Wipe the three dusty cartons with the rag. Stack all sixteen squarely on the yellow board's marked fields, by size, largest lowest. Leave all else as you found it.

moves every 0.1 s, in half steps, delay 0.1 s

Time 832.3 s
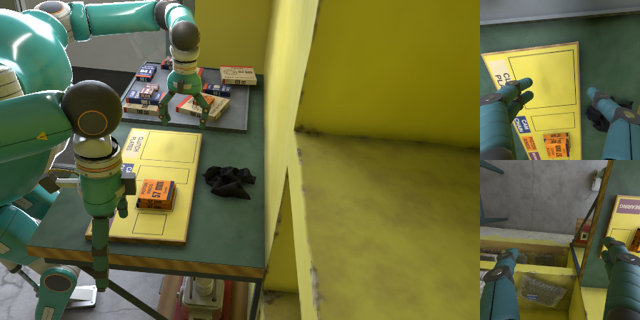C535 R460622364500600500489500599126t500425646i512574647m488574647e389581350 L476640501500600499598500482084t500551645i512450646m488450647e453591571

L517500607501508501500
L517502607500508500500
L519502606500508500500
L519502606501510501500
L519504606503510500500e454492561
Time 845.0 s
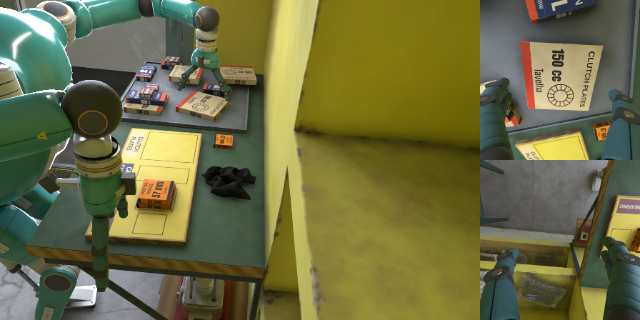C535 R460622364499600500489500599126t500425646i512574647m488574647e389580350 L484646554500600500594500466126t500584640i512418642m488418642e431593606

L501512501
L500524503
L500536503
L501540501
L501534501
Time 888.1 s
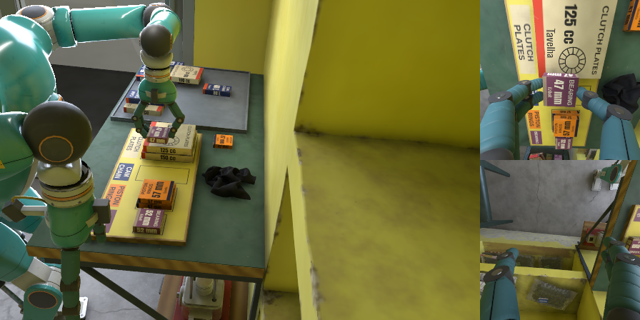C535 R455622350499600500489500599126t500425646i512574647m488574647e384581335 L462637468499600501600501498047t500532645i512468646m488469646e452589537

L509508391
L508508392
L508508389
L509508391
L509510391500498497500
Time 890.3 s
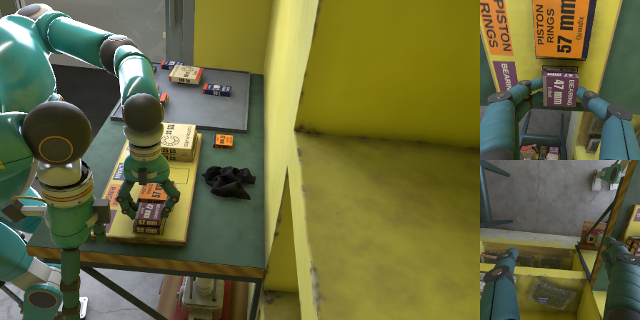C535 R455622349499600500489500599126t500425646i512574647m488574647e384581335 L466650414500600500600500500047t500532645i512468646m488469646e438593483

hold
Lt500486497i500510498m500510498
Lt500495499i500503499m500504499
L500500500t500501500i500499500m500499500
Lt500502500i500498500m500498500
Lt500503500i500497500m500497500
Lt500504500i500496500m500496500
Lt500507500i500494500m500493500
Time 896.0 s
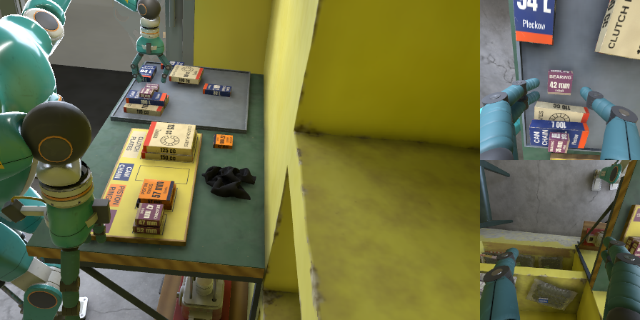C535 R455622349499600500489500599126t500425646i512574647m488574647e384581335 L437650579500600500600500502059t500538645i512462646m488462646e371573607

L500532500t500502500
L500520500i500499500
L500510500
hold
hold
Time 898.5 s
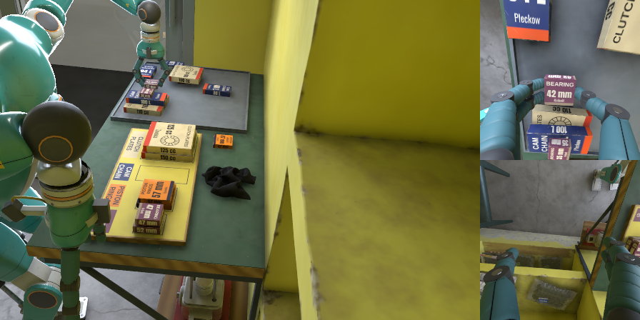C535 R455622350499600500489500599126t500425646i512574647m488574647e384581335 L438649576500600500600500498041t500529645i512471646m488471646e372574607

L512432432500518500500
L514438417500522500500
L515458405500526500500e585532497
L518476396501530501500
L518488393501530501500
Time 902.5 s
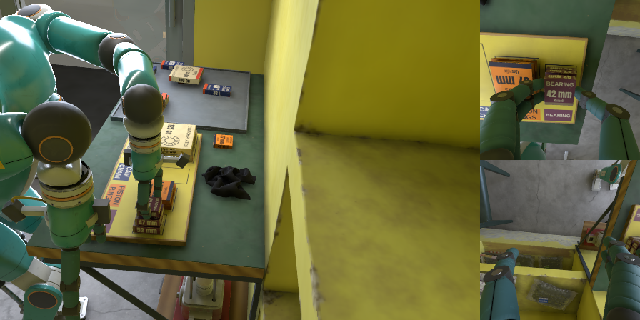C535 R455622350499600500489500599126t500425646i512574647m488574647e384581335 L466646414500600500501500400041t500529645i512471646m488471646e438592483

hold
L499500499
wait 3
L500500500t500492498i500507498m500507498
Lt500499500i500501500m500501500
Lt500501500i500498500m500498500
Lt500502500i500497500m500497500
Lt500503500i500496500m500496500
Lt500507500i500494500m500494500
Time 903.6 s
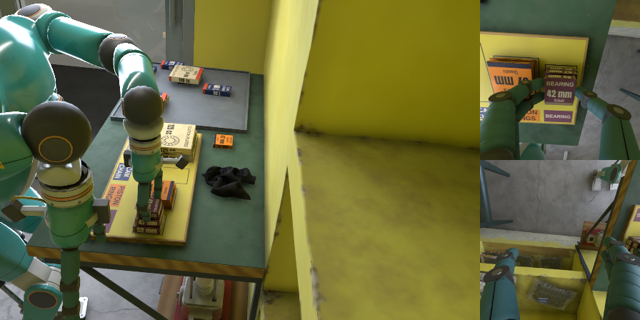C535 R455622349499600500489500599126t500425646i512574647m488574647e384581335 L466646414500600500501500400046t500531645i512468646m488468646e438592483

Lt500507500
Lt500505500
hold
hold
L500498500
hold
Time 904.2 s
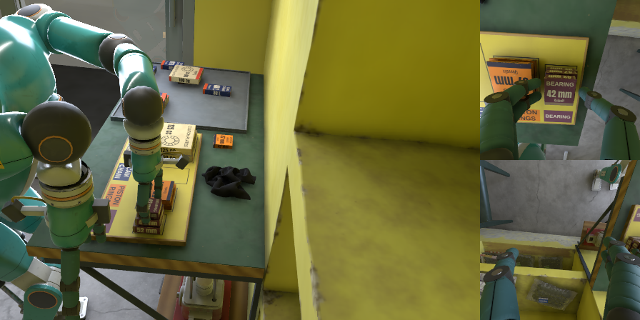C535 R455622350499600500489500599126t500425646i512574647m488574647e384581335 L466646414500600500501500400057t500538645i512463646m488463646e438592483

L500492500
L500484500
L499468507500498500500
L496454519500494500500
L491454541499488501500
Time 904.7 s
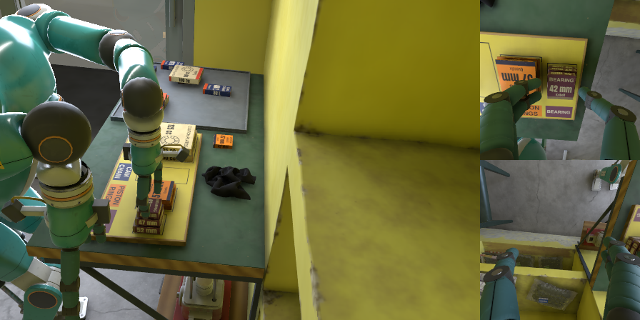C535 R455622349499600500489500599126t500425646i512574647m488574647e384581335 L465639416500600500503500400057t500538645i512463646m488463646e439589485

L487472570499478501500
L483488594500470500500
L479494607501466501500
L478496611500464503500
L478498611500464503500
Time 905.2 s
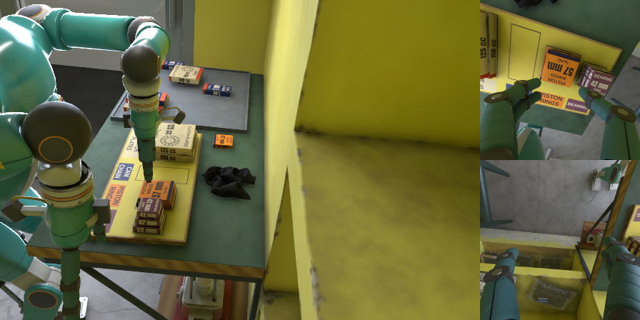C535 R455622350499600500489500599126t500425646i512574647m488574647e384581335 L461635440501600499529499404057t500538645i512463646m488463646e451588513

L478500614501462501500e513492614
L478500614501462501500e502478615
L477498612500464503500
L477500612502464504500
L478502611502464504500
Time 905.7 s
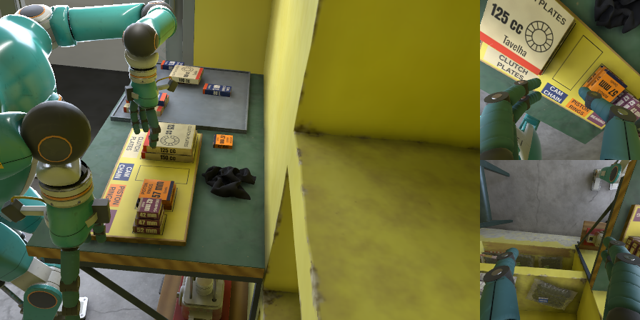C535 R455622350500600500489500599126t500425646i512574647m488574647e384580335 L455634470501600499559499419057t500538645i512463646m488463646e451586544

L478500614501462501500
L479500612501464501500
L478502611501464501500
L478502611501464501500
L479502610501464501500
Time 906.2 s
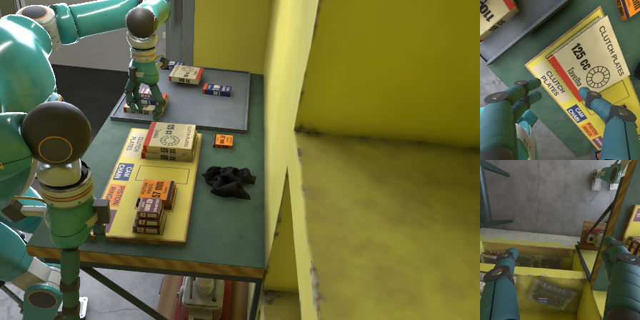C535 R455622350499600500489500599126t500425646i512574647m488574647e384580335 L449634498501600500581499442057t500538645i512463646m488463646e442587568

L479502610500464503500
L478504611500464503500e407488596
L478504611501464501500e395484588
L479504612500464500500e385490578
L481504605500464500500
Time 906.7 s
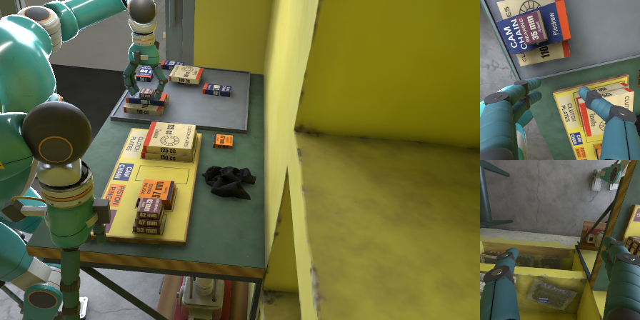C535 R455622349499600500489500599126t500425646i512574647m488574647e384581335 L442635531500600499597500475057t500538645i512463646m488463646e412584599

L482508593501470501500
L487508573501476501500
L492508553501482501500
L494506533500490500500
L496504516501496499500
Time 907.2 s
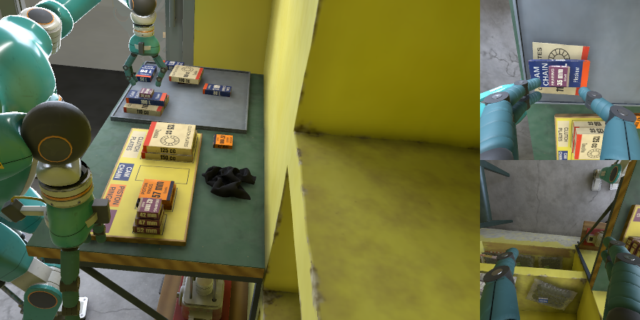C535 R455622349500600500489500599126t500425646i512574647m488574647e384581335 L439637549500600500600500496057t500538645i512463646m488463646e391581607

hold
hold
hold
hold
L501510501t500499500i500501500m500501500
L503520503t500495500i500504500m500504500
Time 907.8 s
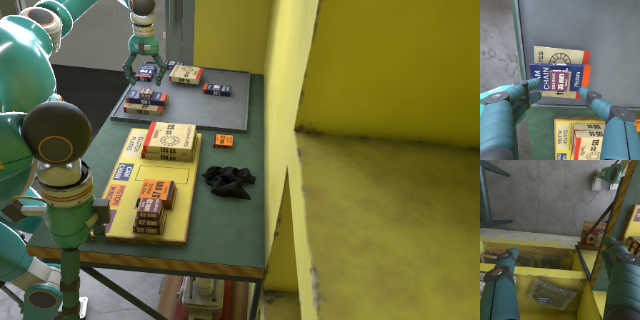C535 R455622349499600500489500599126t500425646i512574647m488574647e384581335 L439638550500600500600500496057t500538645i512463646m488463646e391581607

L502530504t500498500i500502500m500502500
L500536503t500495500i500504500m500504500
L501530501t500501500i500499500m500499500
L500518500i500499500m500499500
L500508500i500499500
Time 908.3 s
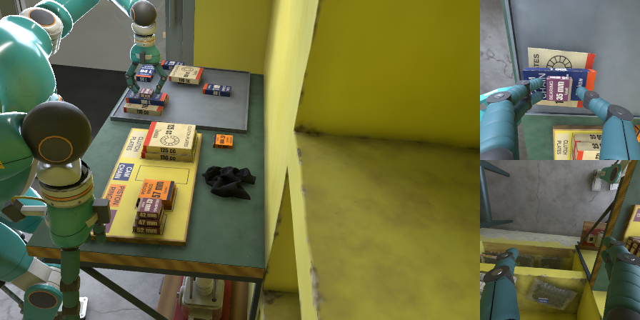C535 R455622350499600500489500599126t500425646i512574647m488574647e384581335 L439646550500600500600500496052t500535645i512466646m488466646e391583607

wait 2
L500500500
Lt500496500i500504500m500504500
Lt500488500i500512500m500512500
hold
Lt500489500i500511500m500511500
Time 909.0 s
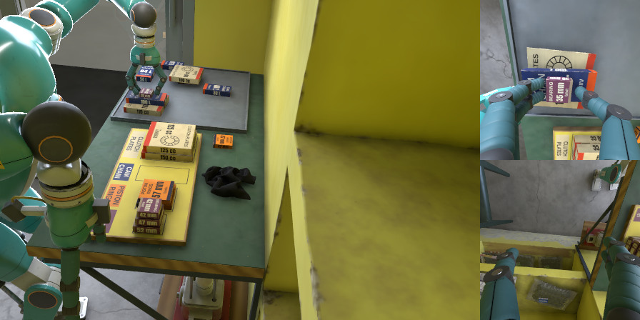C535 R455622349499600500489500599126t500425646i512574647m488574647e384581335 L439646550500600500600500496038t500528645i512473647m488473646e391583607

Lt500497499i500503499m500502499
Lt500490497i500507498m500507498
Lt500483494i500512496m500511496
hold
Lt500482494i500514496m500514496
hold
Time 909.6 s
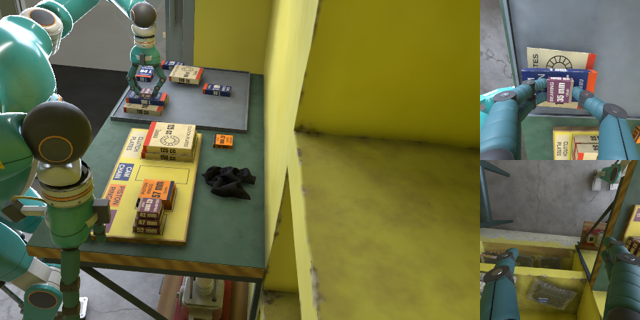C535 R455622350499600500489500599126t500425646i512574647m488574647e384581335 L439646550500600500600500496035t500526645i512474646m488474646e391583607

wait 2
L500498500
hold
L500496500
L501486499
L503476491
L506472467
L511472442
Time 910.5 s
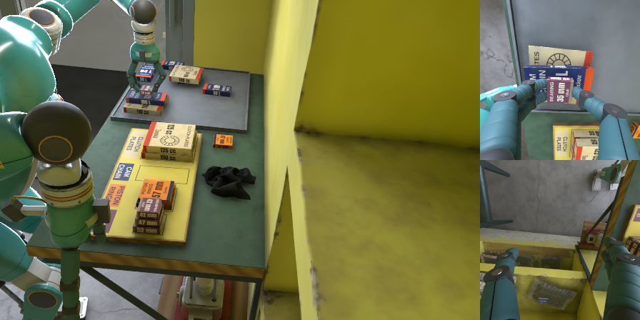C535 R455622350500600500489500599126t500425646i512574647m488574647e384581335 L440642547501600500600499496035t500526645i512474646m488474646e394583606

L516478416e597514465
L520486400500498500500
L521490393
L521492390
L521492390
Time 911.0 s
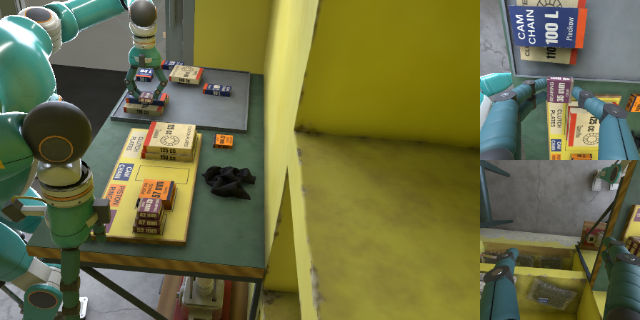C535 R455622350499600500489500599126t500425646i512574647m488574647e384581335 L445638521500600500600500497035t500526645i512474646m488474646e423588592

L521494393e589500405
L521494393500498500500e578496403
L521494393e568496399
L519496392e558498398
L521494393e546494398
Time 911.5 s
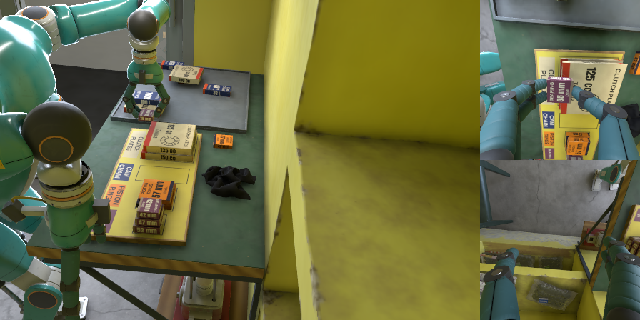C535 R455622349499600500489500599126t500425646i512574647m488574647e384581335 L450636495500600501600500498035t500526645i512474646m488474646e441587570

L521496393
L521496393
L521496390499498499500
L521496390
L522498392
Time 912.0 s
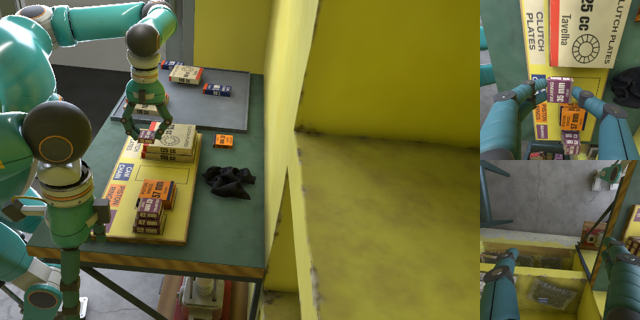C535 R455622350499600500489500599126t500425646i512574647m488574647e384581335 L457635462500600501600500499035t500526645i512474646m488474646e452586535

L522498392
L521498393
L521498390
L522500392
L521500393499498499500
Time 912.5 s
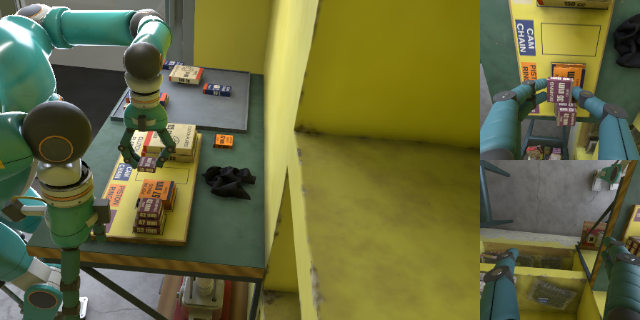C535 R455622350499600500489500599126t500425646i512574647m488574647e384581335 L462635433499600501600501499035t500526645i512474646m488474646e448585505

L520502406
L517504423
L514506444497500497500
L509506464
L505504483
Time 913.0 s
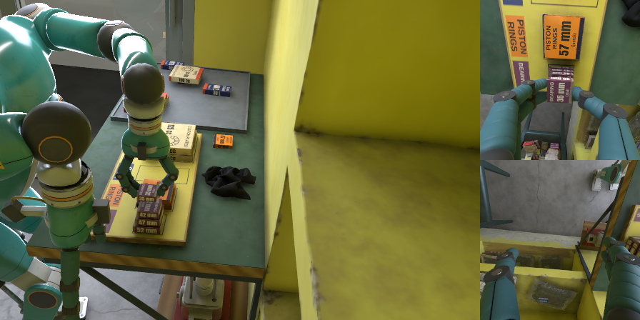C535 R455622349499600500489500599126t500425646i512574647m488574647e384581335 L466636414499600500600501500035t500526645i512474646m488474646e436585482

hold
hold
hold
hold
L500514503
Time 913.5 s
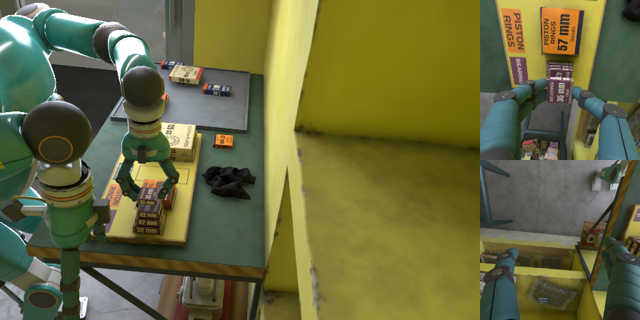C535 R455622350499600500489500599126t500425646i512574647m488574647e384581335 L466637413500600500600500500035t500526645i512474646m488474646e436585481

L497526506500498500500
L497526506
L499514501
L500506500
hold
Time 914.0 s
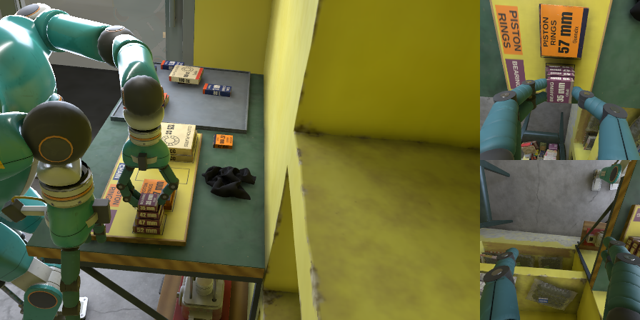C535 R455622349499600500489500599126t500425646i512574647m488574647e384581335 L466641414500600500600500501035t500526645i512474646m488474646e437588483

hold
Lt500491498i500507499m500507499
Lt500499500i500501500m500501500
Lt500502500i500498500m500498500
Lt500503500i500497500m500497500
Lt500503500i500496500m500496500
Lt500508500i500492500m500492500
Lt500516500i500485500m500485500
Lt500523500i500478500m500478500
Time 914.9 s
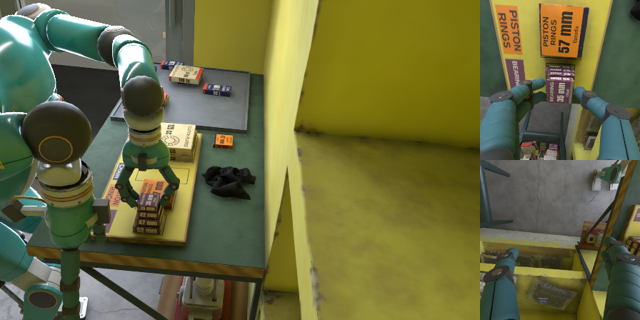C535 R455622349499600500489500599126t500425646i512574647m488574647e384581335 L466641414500600500600500501053t500535646i512466647m488465647e437588483

Lt500525500i500474500m500473500
Lt500528500i500476500m500471500
Lt500527499i500473498m500476499
Lt500516499
Lt500509498m500491498
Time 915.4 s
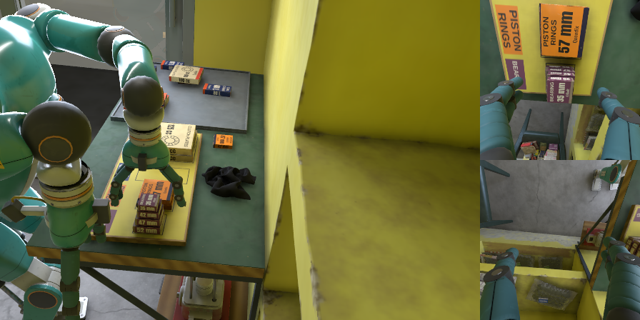C535 R455622350499600500489500599126t500425646i512574647m488574647e384581335 L466641414500600500600500501126t500574646i512428646m488429647e437588483

hold
Lt500503499
Lt500501500m500499500
hold
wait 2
L500498500
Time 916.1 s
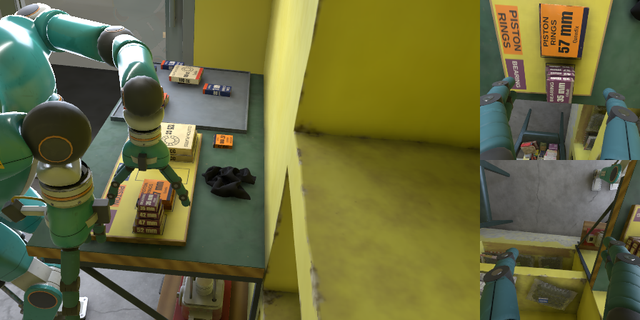C535 R455622349499600500489500599126t500425646i512574647m488574647e384581335 L466641414500600500600500501126t500577645i512424645m488424646e437588483

L500492500
L500484500
L498478514
L493474540
L486478567
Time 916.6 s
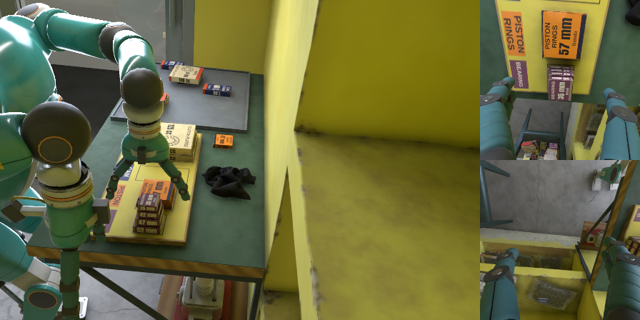C535 R455622349499600500489500599126t500425646i512574647m488574647e384581335 L465637418500600500600500501126t500577645i512424645m488424646e440585488

L483488591
L481496605
L478500611
L476502610
L478502608503502503500
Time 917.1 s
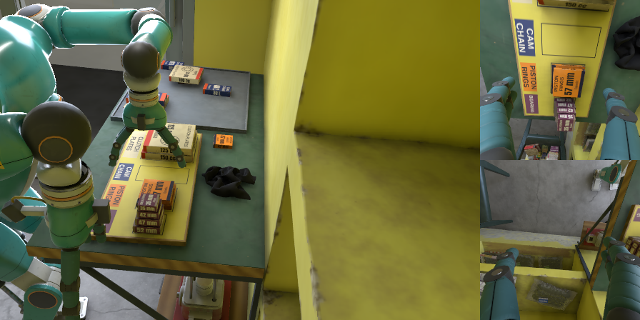C535 R455622350499600500489500599126t500425646i512574647m488574647e384581335 L460635445501600499600499501126t500577645i512424645m488424646e451585519

L478502608
L478502608
L479502607500500503500
L479504610
L479504610
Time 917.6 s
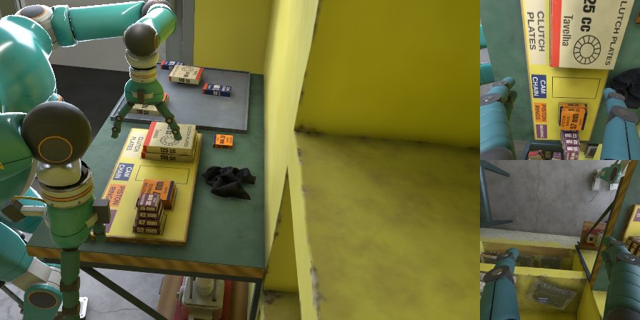C535 R455622349499600500489500599126t500425646i512574647m488574647e384581335 L454636475501600499600499500126t500577645i512424645m488424646e450586549

L479504607
L478504608
L479504610
L479504610501502501500
L479506607
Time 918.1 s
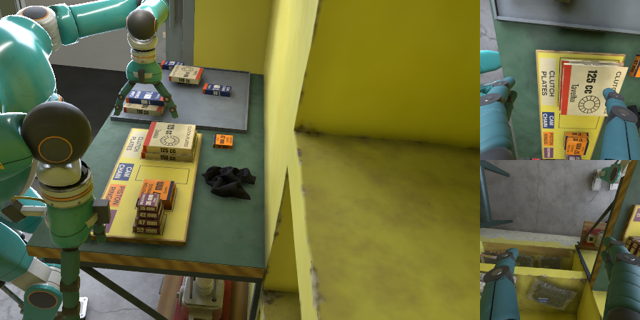C535 R455622350499600500489500599126t500425646i512574647m488574647e384581335 L448637504501600500600499500126t500577645i512424645m488424646e437588578

L479506607
L479506607
L479508607
L479510607e386482571
L480510600e387474556
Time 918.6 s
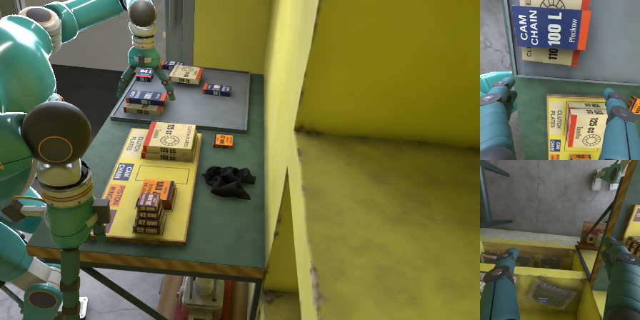C535 R455622350499600500489500599126t500425646i512574647m488574647e384581335 L442639534500600500600500499126t500577645i512424645m488424646e410586601

L483508585
L488508565500500500500
L493508545
L497508527
hold
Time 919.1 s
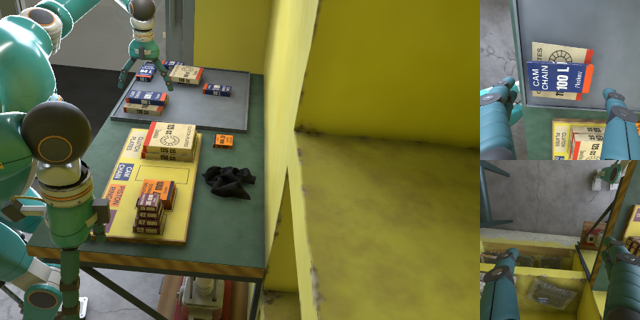C535 R455622350500600500489500599126t500425646i512574647m488574647e384581335 L439641549500600500600500499126t500577645i512424645m488424646e391581607

hold
hold
L500500500
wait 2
L501512501
L501524501500502500500
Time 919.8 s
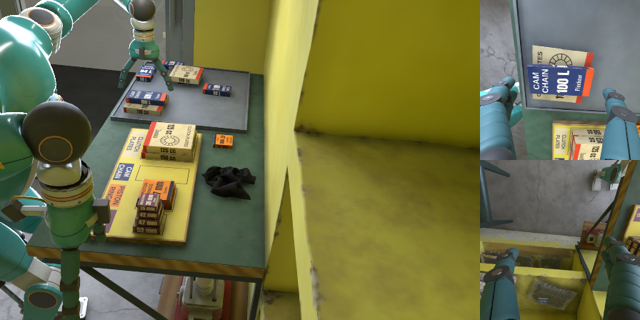C535 R455622349499600500489500599126t500425646i512574647m488574647e384581335 L439642550500600500600500499126t500577645i512424645m488424646e391582607

L501536501
L501540501
L501532501
L500520500
L500510500
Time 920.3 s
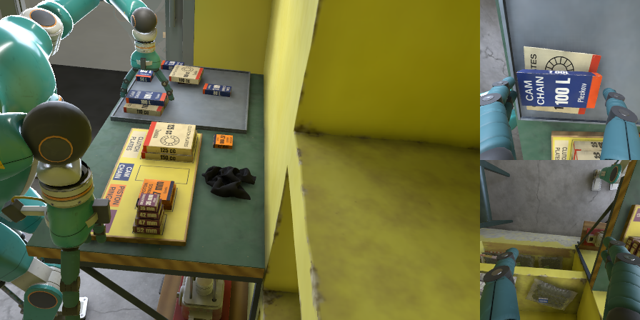C535 R455622350499600500489500599126t500425646i512574647m488574647e384581335 L439651550500600500600500498126t500577645i512424645m488424646e392584607

hold
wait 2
Lt500490501i500508501m500508501
Lt500486501i500511501m500512501
Li500512501m500512501
Lt500500501i500501501m500501501
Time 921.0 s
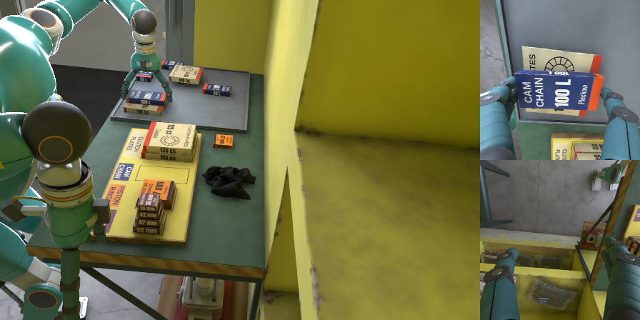C535 R455622350499600500489500599126t500425646i512574647m488574647e384581335 L439651550500600500600500498119t500568646i512432646m488432646e392584607

Lt500494504i500505503m500504503
Lt500485505i500510504m500510504
Lt500481504i500514504m500513504
Li500514503m500514503
hold
hold
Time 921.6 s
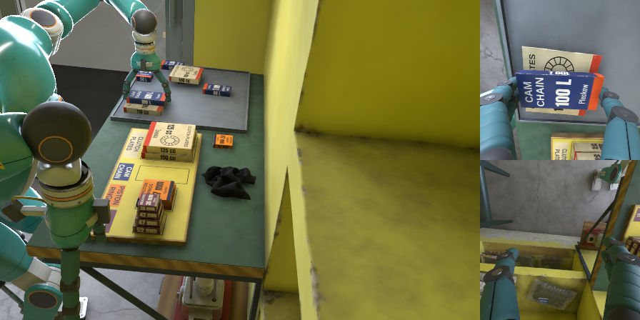C535 R455622349499600500489500599126t500425646i512574647m488574647e384581335 L439651550500600500600500498117t500567647i512433648m488433648e392584607

hold
L500500500
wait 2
L499492499
L500480497
L505468483
L513464460
L521464434
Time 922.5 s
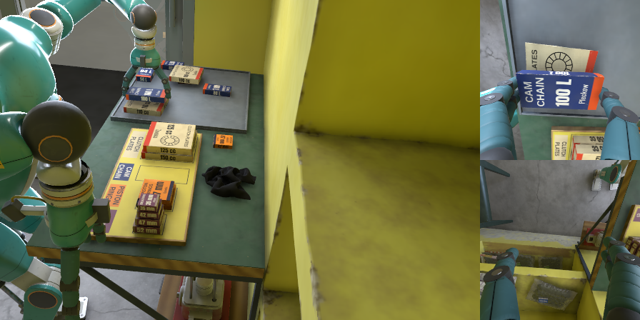C535 R455622350500600500489500599126t500425646i512574647m488574647e384581335 L440645546500600500600500498117t500567647i512433648m488433648e396585606

L527468413e602518462
L530472401e614512443
L529474399e610508433
L529478396e605506420
L528486397
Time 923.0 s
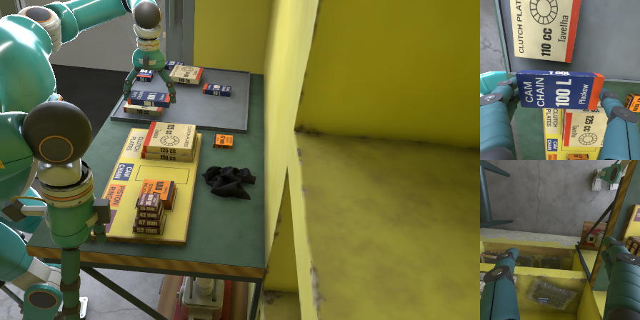C535 R455622350499600500489500599126t500425646i512574647m488574647e384581335 L448638520500600500600500498117t500567647i512433648m488433648e425588591

L529492396500498500500
L529496396
L531498394
L531500394
L531502394
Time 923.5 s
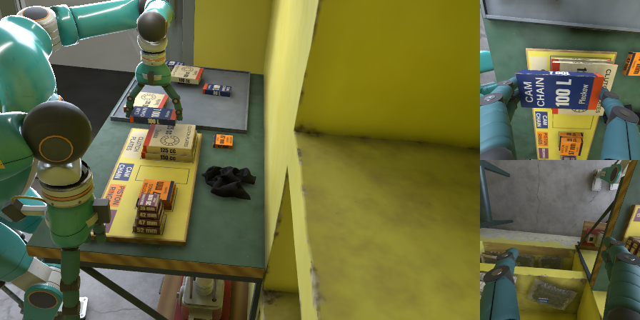C535 R455622350499600500489500599126t500425646i512574647m488574647e384581335 L456637492499600501600501499117t500567647i512433648m488433648e445589564

L531502394
L529508396
L528516397
L526530411
L519546436500498497500
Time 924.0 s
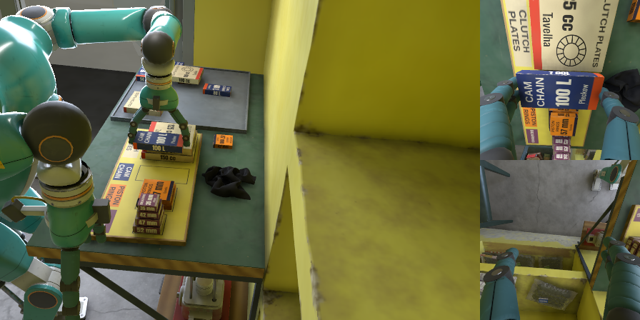C535 R455622349499600500489500599126t500425646i512574647m488574647e384581335 L464641464499600501600501499117t500567647i512433648m488433648e452591537

L513550460
L508538477
L505522489
L501508496
L500502500
